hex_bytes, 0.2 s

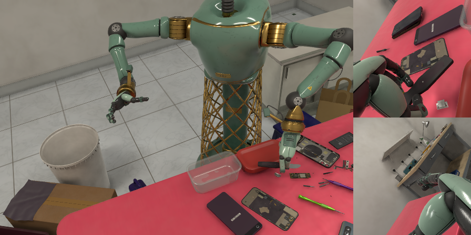R -206 608 770, 65 -14 -75, -76 0 -65, 81, tips 13 -24 96, 18 103 96, 3 103 97. L 236 768 635, -3 100 0, 26 1 97, 9, tips 15 -24 91, 15 -54 91, 6 -38 53. Camera 1524, -7 65 76, 99 10 0

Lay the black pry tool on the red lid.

7FF8008058008008000008008008008008008008008008008CF93480B81D85063BFFF800800800800800800800800800
